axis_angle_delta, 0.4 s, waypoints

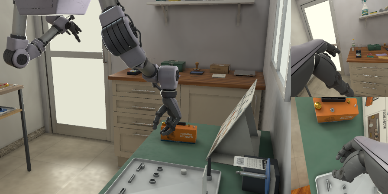R 127 -433 119, -57 26 -78, 67 -41 -62, 29, tips 15 25 124, 22 68 125, 5 69 125, -11 40 66, -27 38 59. L 438 332 452, 62 -12 -77, -64 -65 -41, 96, tips 15 13 123, 26 -106 124, 5 -107 125, -16 -106 122, -40 -102 103. Base. Camera -820 -1014 550, 80 55 -26, 56 -83 -1

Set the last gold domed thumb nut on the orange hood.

right position: -2.7 -1.2 -0.4; rotation: -0.19 0.42 -0.89 15.5; gripper: 2.9; thumb: 0.0 0.0 0.0; index: 0.0 0.1 0.0; middle: 0.0 0.0 0.0; ring: 0.0 0.0 0.0; little: 0.0 0.0 0.0
left position: 0.0 0.0 0.0; thumb: -0.1 0.0 0.0; index: 0.0 0.1 0.0
base: 0.0 0.0 0.0
